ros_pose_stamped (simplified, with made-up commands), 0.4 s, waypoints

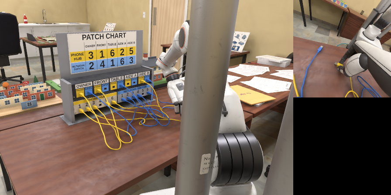R 579 -167 36, 2 -19 -98, -100 -8 0, 0, tips 20 51 176, 23 80 177, 9 64 90, -14 61 80, -31 59 73. Base. Camera -305 305 508, 90 -26 -36, -27 -96 2
pose: {position: {x: 0.5794, y: -0.1667, z: 0.0359}, orientation: {x: 0.731, y: -0.676, z: 0.071, w: 0.065}}
gripper: {position: 0.0000}
thumb: {thumb_x: 0.0201, thumb_y: 0.0513, thumb_z: 0.1762}
index: {index_x: 0.0227, index_y: 0.0803, index_z: 0.1774}
middle: {middle_x: 0.0094, middle_y: 0.0638, middle_z: 0.0901}
ring: {ring_x: -0.0143, ring_y: 0.0606, ring_z: 0.0800}
little: {little_x: -0.0311, little_y: 0.0595, little_z: 0.0727}
base: {forward: 0.0000, left: 0.0000, turn_left: 0.000}

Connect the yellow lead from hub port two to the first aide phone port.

pose: {position: {x: 0.5791, y: -0.1666, z: 0.0392}, orientation: {x: 0.732, y: -0.675, z: 0.070, w: 0.067}}
thumb: {thumb_x: 0.0231, thumb_y: 0.0693, thumb_z: 0.1702}
index: {index_x: 0.0257, index_y: 0.0653, index_z: 0.1714}
middle: {middle_x: 0.0094, middle_y: 0.0637, middle_z: 0.0879}
ring: {ring_x: -0.0143, ring_y: 0.0618, ring_z: 0.0782}
little: {little_x: -0.0307, little_y: 0.0602, little_z: 0.0719}
